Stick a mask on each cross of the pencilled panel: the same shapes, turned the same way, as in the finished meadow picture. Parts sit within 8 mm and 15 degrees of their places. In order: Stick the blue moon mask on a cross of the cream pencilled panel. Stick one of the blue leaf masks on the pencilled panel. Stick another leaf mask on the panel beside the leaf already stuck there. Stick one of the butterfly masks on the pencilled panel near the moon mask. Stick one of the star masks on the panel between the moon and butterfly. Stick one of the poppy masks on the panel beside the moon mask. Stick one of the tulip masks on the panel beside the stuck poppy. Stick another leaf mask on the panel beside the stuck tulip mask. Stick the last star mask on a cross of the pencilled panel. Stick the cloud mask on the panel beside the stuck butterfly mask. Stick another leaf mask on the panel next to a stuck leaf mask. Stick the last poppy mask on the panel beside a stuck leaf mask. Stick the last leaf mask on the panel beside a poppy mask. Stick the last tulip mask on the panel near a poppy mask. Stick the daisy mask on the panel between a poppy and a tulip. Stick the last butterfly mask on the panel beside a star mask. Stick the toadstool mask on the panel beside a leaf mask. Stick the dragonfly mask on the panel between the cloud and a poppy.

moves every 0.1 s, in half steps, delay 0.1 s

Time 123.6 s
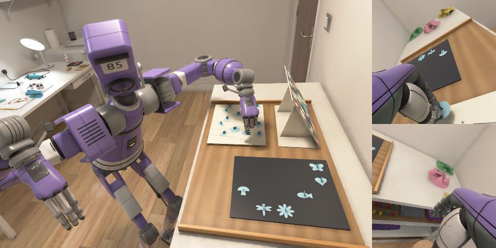C533 R411618351500600500575500433096t515488623i521606624m504606625r487607622e335618373 L545657464501600492506508600000t515460624i517448625m507456566r490458558e511617554

L480500518501558503500
L482498514501548503500
L486498509501536503500
L494500504501518503500
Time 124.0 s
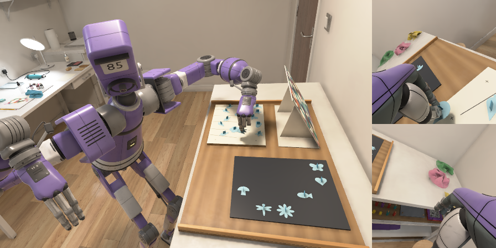C533 R411618351500600500575500433096t515488623i521606624m504606625r487607622e335618373 L541657467496600493540508591000t515460624i517448625m507456566r490458558e514616551

hold
L500500500500502500500
hold
hold
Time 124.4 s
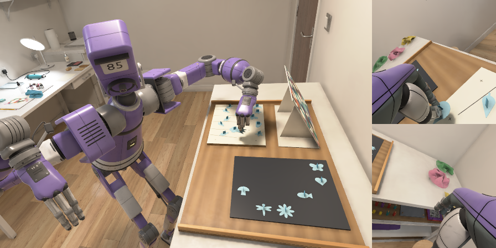C533 R411618351500600500575500433096t515488623i521606624m504606625r487607622e335618373 L541657468495600493543508590000t515460624i517448625m507456566r490458558e515616551

L500526500500498500500
L500548500501496498500
L500548500
L500534500
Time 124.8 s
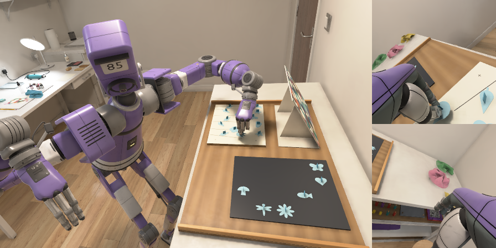C533 R411618351500600500575500433096t515488623i521606624m504606625r487607622e335618373 L541664468496600493541508591000t515460624i517448625m507456566r490458558e514616551

L502524501
L502516501
L500508500
hold
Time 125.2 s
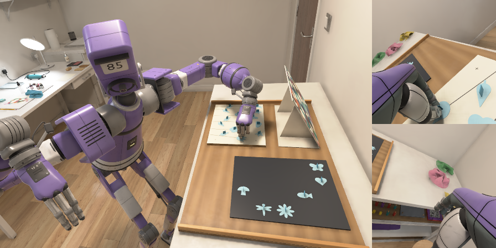C533 R411618351500600500575500433096t515488623i521606624m504606625r487607622e335618373 L541668468496600493541508591000t515460624i517448625m507456566r490458558e514617551

hold
Lt500497499i500502499
L500500500t501500500i500501500
Lt500501500i500499500
Lt500502500i500498500
L500500500t500502500i500498500
L500498500t500503500i500497500
L500494500t500507500i499493500m500500502r500501503
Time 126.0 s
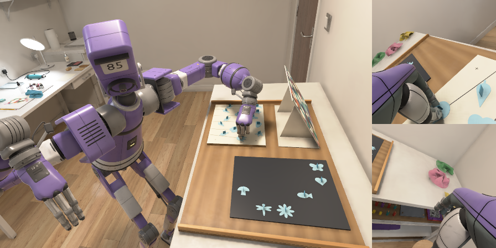C533 R411618351500600500575500433096t515488623i521606624m504606625r487607622e335618373 L541668468496600493541508591000t515462624i517445625m507456566r490458558e514617551

L500486500i499493500m500502504r500501505
L500470500m500502504r500501505
L499460497500498500500i499497500m500501504r500500504
L491462486499486502500
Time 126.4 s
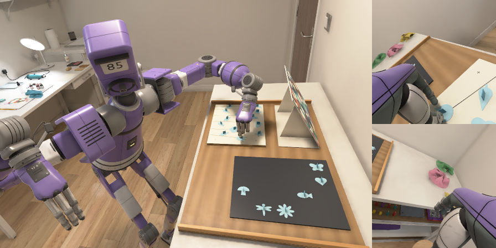C533 R411618351500600500575500433096t515488623i521606624m504606625r487607622e335618373 L541662467497600493541508591006t515469624i516438625m507458571r490460564e514616551

L481470471501474503500r500500502
L473480453502460501500m500499502
L473488438501448498500
L478496431501442498500
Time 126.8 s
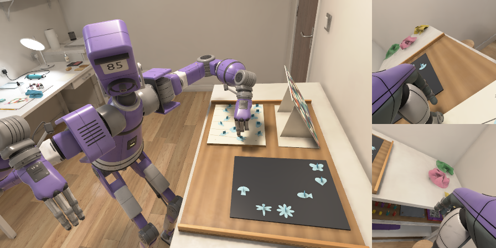C533 R411618351500600500575500433096t515488623i521606624m504606625r487607622e335618373 L537657460498600494519507598007t515469624i515437625m507457573r490460566e513616552

L482500424500440500500
L489500418497442501500
Re498500499 L495500414498442499500e555482436
Re498500499 L504500409500442500500e564474413
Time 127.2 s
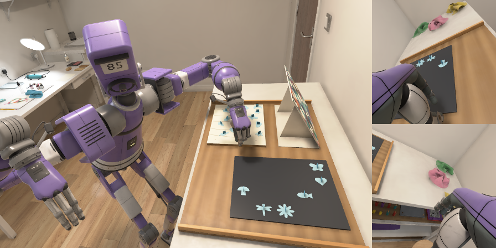C533 R411618351500600500575500433096t515488623i521606624m504606625r487607622e335618373 L534657443501600493477507597007t515469624i515437625m507457574r490460566e519615546

L512500404500440500500e569474390
L520502400499440497500e562476370
L526500396499440497500
L534498391499440497500
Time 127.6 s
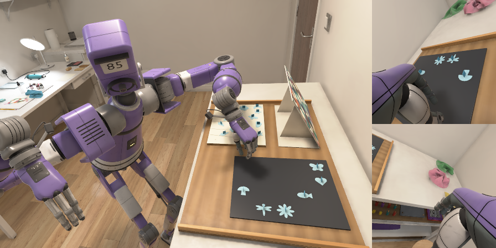C533 R411618351500600499575500433096t515488623i521606624m504606625r487607622e336618372 L536657423504600494438507578007t515469624i515437625m507457574r490460566e532610524

L540500387501440498500
L546502383500442500500e505486339
L550502384500444500500e487490342
L555504388501446498500e473502350
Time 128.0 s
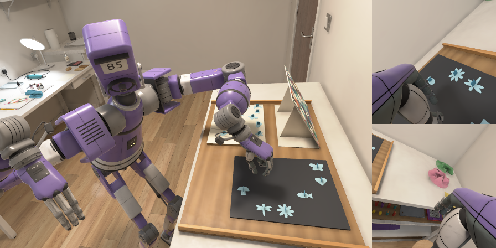C533 R411618351500600499575500433096t515488623i521606624m504606625r487607622e336618372 L546657395506600496409507541007t515469624i515437625m507457574r490460566e537606482

Re497498503 L556506391501450498500e459506353
L548508409501460498500
L539508429499468497500
L523508464499482497500
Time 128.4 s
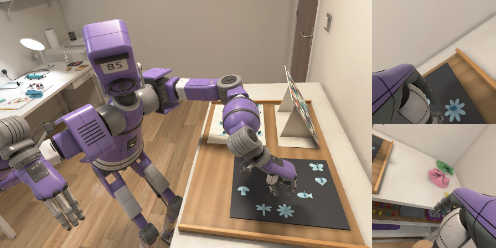C533 R411618351500600499575500433096t515488623i521606624m504606625r487607622e335618373 L556658375507600499401508512007t515469624i515437625m507457574r490460566e527608455

L511504489
L504502501500498500500
hold
hold
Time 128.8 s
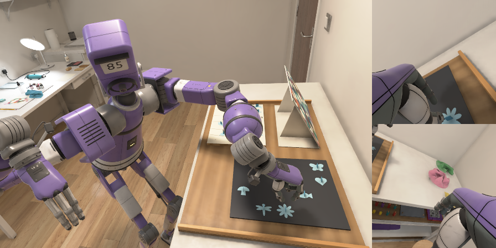C533 R411618351500600499575500433096t515488623i521606624m504606625r487607622e335618373 L558659374508600499401508508007t515469624i515437625m507457574r490460566e525609452

L500524500t500498500i500501500
L500546500t500495500i500503500
L500550500
L500536500t500496500i500504500
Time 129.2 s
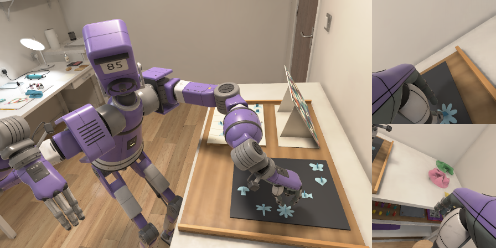C533 R411618351500600500575500433096t515488623i521606624m504606625r487607622e335618373 L558666373508600499401508508002t515465624i516439625m507457574r490460566e526613452

L500522500t500496500i500504500
L500510500t500496500i500504500
Lt500496500i501504500
L500502500t500501500i501504500
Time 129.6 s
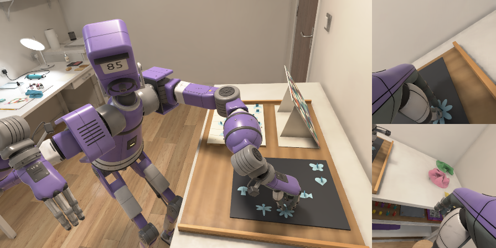C533 R411618351500600500575500433096t515488623i521606624m504606625r487607622e335618373 L557669373508600499401508508000t515462625i516444625m507457574r490460566e525614452

L502502501i500504500
Li500504500
Lt500494499i500503499r500500499
Lt501491498i501505498m500500497r500500497
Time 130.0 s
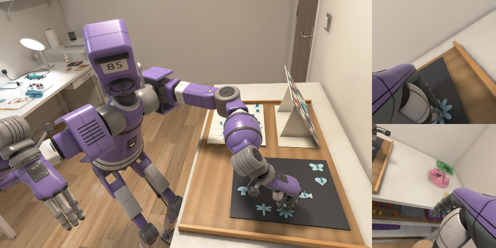C533 R411618351500600500575500433096t515488623i521606624m504606625r487607622e335618373 L558669373508600499401508508000t515462624i517448625m507457574r490460566e526614452

Lt501491498
L500498500i501506498m500500497r500500497
L500492500t500495498m500500497r500500497
L499484502500502500500m500500497r500500497
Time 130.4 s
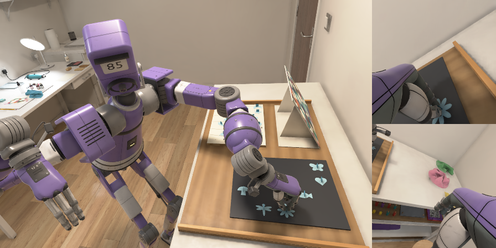C533 R411618351500600500575500433096t515488623i521606624m504606625r487607622e335618373 L558669373508600499401508508000t515459624i517447625m507457571r490460562e526614452

L498468516500506500500m500500497r500500497e513472527
L497454535500512500500
L497450568499524502500t501494499m500499498r500499499
L493458594499534502500
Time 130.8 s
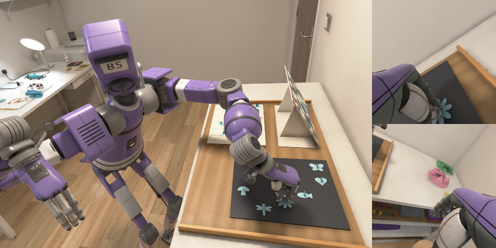C533 R411618351500600500575500433096t515488623i521606624m504606625r487607622e335618373 L557660381508600498402508518000t515460624i517448625m507456567r490459559e531608463

L492474613500540500500
L490492619502542501500m500500499r499499499
L490500623501544503500e514502662
L491500621501544503500e495504659
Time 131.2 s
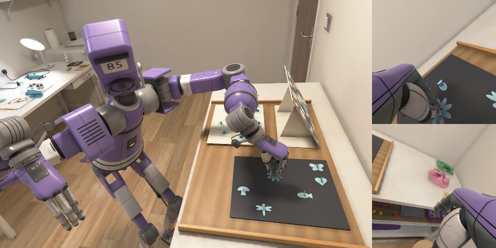C533 R411618351500600500575500433096t515488623i521606624m504606625r487607622e335618373 L555657403507600496410509543000t515460625i517448625m507456566r490458558e537607487

L491502621501542503500e479514657
L491502621499544502500e463520655
L490502619499544502500e447522645
L490500623501544503500
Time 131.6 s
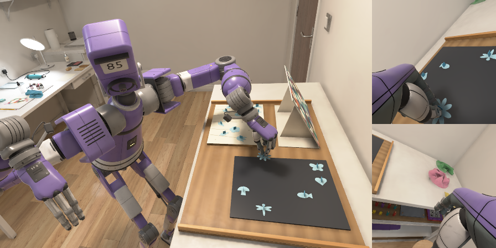C533 R411618351500600500575500433096t515488623i521606624m504606625r487607622e335618373 L553657432505600493432508572000t515460625i517448625m507456565r489458558e530611529

L491500621501544503500
L492500619500542500500
L492500619500542500500
L492500619501544503500e418524571
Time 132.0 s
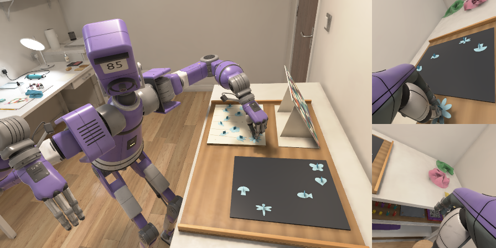C533 R411618351500600500575500433096t515488623i521606624m504606625r487607622e335618373 L551657458503600493457508590000t515460625i517448625m507456565r489458558e513616552

L494500620501544503500e427528555
L493500622499544502500
L492500624499544502500
L493500617500542500500
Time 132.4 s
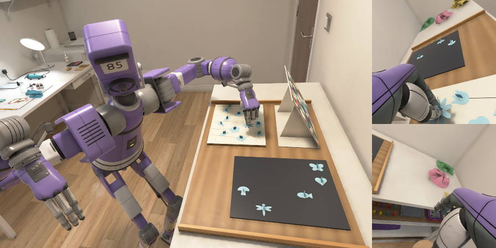C533 R411618351500600500575500433096t515488623i521606624m504606625r487607622e335618373 L549657483500600492488508599000t515460625i517448625m507456565r489458558e498621563

L494500598502538501500
L496498571501528503500e487510506
L499498540501516503500e495508502
L500500515
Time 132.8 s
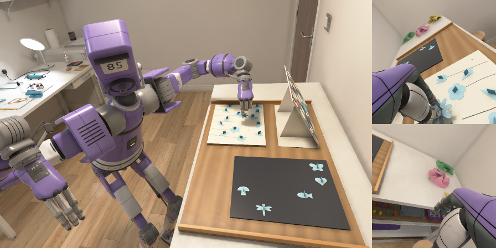C533 R411618351500600500575500433096t515488623i521606624m504606625r487607622e335618373 L548657499499600491508509599000t515460625i517448625m507456565r489458558e494623565

L501500503
hold
L500504500
L502524501
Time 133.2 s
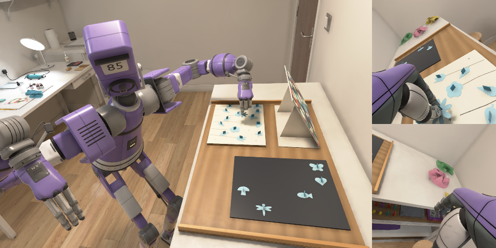C533 R411618351500600500575500433096t515488623i521606624m504606625r487607622e336618372 L548657500498600492509508599000t515460625i517448625m507456565r489458558e494623565

L501546503502498501500
L499546502
L499536502
L500524500
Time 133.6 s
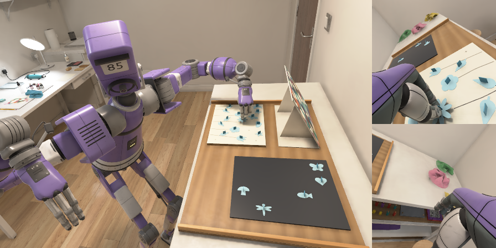C533 R411618351500600500575500433096t515488623i521606624m504606625r487607622e336618372 L548665500498600493508507599000t515460625i517448625m507456565r489458558e493623565

L500518500
L500508500
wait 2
Lt500497499i500503499
L500500500t500501500i500501500
Li500499500
Lt500502500i500499500
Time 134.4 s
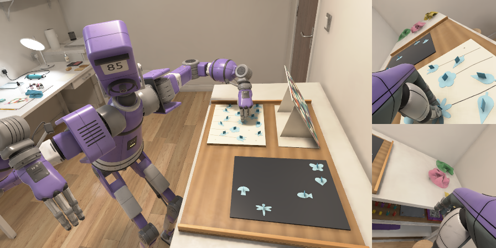C533 R411618351500600500575500433096t515488623i521606624m504606625r487607622e336618372 L548668500498600493508507599000t515461625i516447626m507456565r489458558e493623565

Lt500502500i500498500
L500498500t500503500i499497500
L500494500t500508500i499492500m500500502r500501503
L500486500t500507500m500499504r500501505
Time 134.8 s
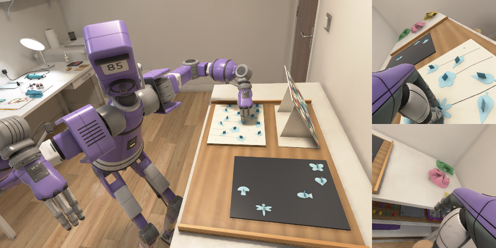C533 R411618351500600500575500433096t515488623i521606624m504606625r487607622e336618372 L548668500498600493508507599000t515463625i516445626m507456565r489458558e493623565

L500472500i499494500m500500504r500501505e501508498
L501460496498498499500m499499503r501501505e500504500
L505462476499490497500m499500502e505498498
L512468449500478496500m500500502
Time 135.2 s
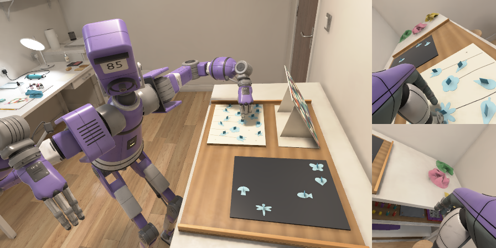C533 R411618351500600500575500433096t515488623i521606624m504606625r487607622e335618373 L549661499498600492506508600008t515469625i515438626m506455570r490460565e493624565

L521478418500464494500m500500502r500500501
L529490400500454494500m500500502
L536494387501448492500
L539498389502448490500m500501501
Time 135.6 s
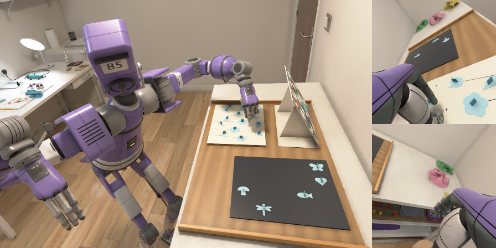C533 R411618351500600500575500433096t515488623i521606624m504606625r487607622e335618373 L554657481505600494479507598008t515470625i515437626m506455573r490460566e501619561

L546500387502446490500m500501501
L550500389502446490500
L556500391503446488500
L561500393504446489500m500500501e593478388
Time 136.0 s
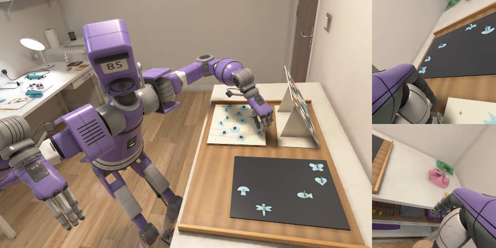C533 R411618351500600499575500433096t515488623i521606624m504606625r487607622e335618373 L564657458512599499444508582008t515470625i515437626m506456574r490460566e520614545

L565500399506446490500e586474375
L569500400506446490500e572474361
L574500404507446492500e556478352
L578500406507446492500
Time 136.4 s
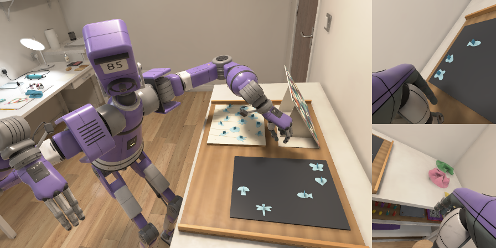C533 R411618351500600499575500433096t515488623i521606624m504606625r487607622e335618373 L578657436517598509417509555008t515470625i515437626m506456574r490460566e535609516

L579502413507448492500
L579504419509452493500
L569506433508458497500
L557510449506468496500
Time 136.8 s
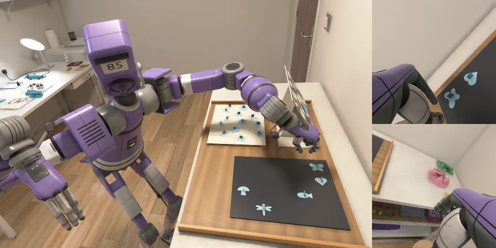C533 R411618351500600499575500433096t515488623i521606624m504606625r487607622e335618373 L594657418514597520403510522008t515470625i515437626m506456575r490460566e537609482

L534508473503480497500
hold
L504500501
L501500503501500498500
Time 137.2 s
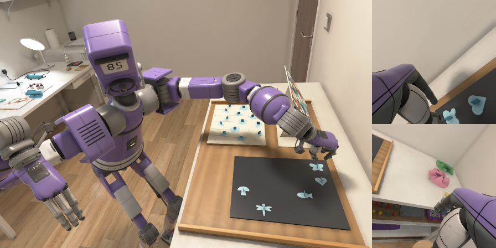C533 R411618351500600499575500433096t515488623i521606624m504606625r487607622e335618373 L600659413512596523401510510008t515470625i515437626m506456575r490460566e535611472

L500502500t500497500i500503500
L502520507t501494500i501506500e502500507
L503540514t500494500i501506500
L503546514t500494500i501506500
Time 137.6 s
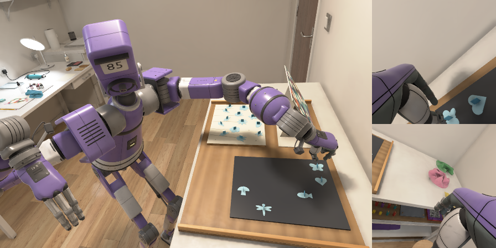C533 R411618351500600500575500433096t515488623i521606624m504606625r487607622e335618373 L600660414513596524401511511004t515467625i515440626m506456575r490460566e535611473

L502538512t500495500i501506500
L502526507t500495500i501506500
L501512503t500498499i500503499
L501508503t501493497i501505497m500500498r500500498
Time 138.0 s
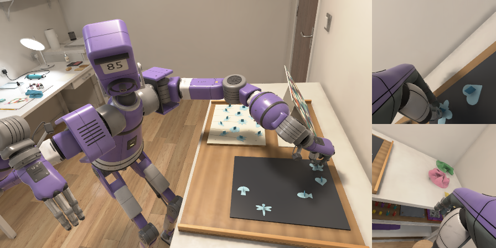C533 R411618351500600500575500433096t515488623i521606624m504606625r487607622e335618373 L600668416513596524401511511000t515462625i517448626m506456575r490460566e536615475

Lt501492497i500504498m500500497r500500497
Lm500500497r500500497
L500502500t501493498m500500497r500500497
Lm500500497r500500497
Li500502499m500500497r500500497
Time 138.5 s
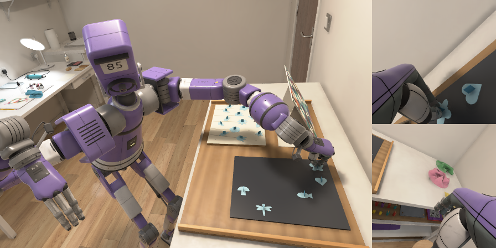C533 R411618351500600500575500433096t515488623i521606624m504606625r487607622e335618373 L601669416513596524401511511000t515462625i517450625m506456571r490460563e536615475

hold
Lm500500497r500499498
L500496500
L499490502500502500500
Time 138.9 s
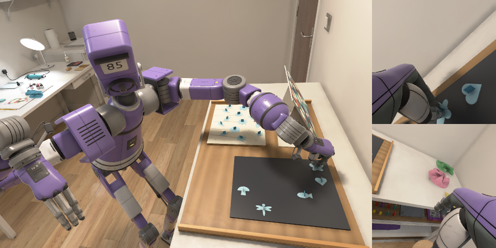C533 R411618351500600500575500433096t515488623i521606624m504606625r487607622e335618373 L601669416513596524401511510000t515462625i517450625m506456567r490459559e536615475

L488474504500512500500
L473460509500524500500
L459452518500538500500
L446456522500550500500e507474604
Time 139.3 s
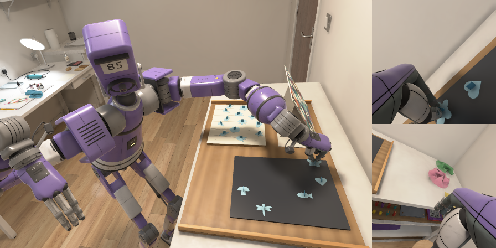C533 R411618351500600500575500433096t515488623i521606624m504606625r487607622e335618373 L595661418517596521404511527000t515462625i517450625m506456566r490459559e538611486

L442470527499556502500e501478601
L441486529499558502500e495494601
L444494532499558502500e489504599
L447500535499560502500e484508595
